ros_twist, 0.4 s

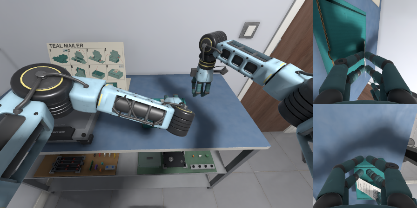R 591 -194 993, 0 0 -100, -100 -1 0, 4, tips 18 -10 131, 19 11 131, -19 10 131, -19 -11 131. L 536 -60 978, 84 2 -54, 54 0 84, 0, tips 18 5 131, 19 -6 131, -19 -5 131, -19 7 130. Base. Head 0 45. Camera 136 -2 1376, 71 0 -71, 0 -100 0

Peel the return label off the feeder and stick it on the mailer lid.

right_twist: {linear: {x: 0.048, y: 0.169, z: -0.044}, angular: {x: 0.01, y: 0.01, z: 0.02}}
right_gripper: {position: 0.005}
right_thumb: {thumb_x: 0.000, thumb_y: 0.000, thumb_z: 0.000}
right_index: {index_x: 0.000, index_y: 0.000, index_z: 0.000}
right_middle: {middle_x: 0.000, middle_y: 0.000, middle_z: 0.000}
right_ring: {ring_x: 0.000, ring_y: 0.000, ring_z: 0.000}
left_twist: {linear: {x: -0.019, y: 0.000, z: -0.049}, angular: {x: -0.01, y: 0.21, z: 0.01}}
left_gripper: {position: 0.000}
left_thumb: {thumb_x: 0.000, thumb_y: 0.000, thumb_z: 0.000}
left_index: {index_x: 0.000, index_y: 0.000, index_z: 0.000}
left_middle: {middle_x: 0.000, middle_y: 0.000, middle_z: 0.000}
left_ring: {ring_x: 0.000, ring_y: 0.000, ring_z: 0.000}
cmd_vel: {linear: {x: 0.000, y: 0.000}, angular: {z: 0.000}}
head: {pan: 0.00, tilt: 0.00}
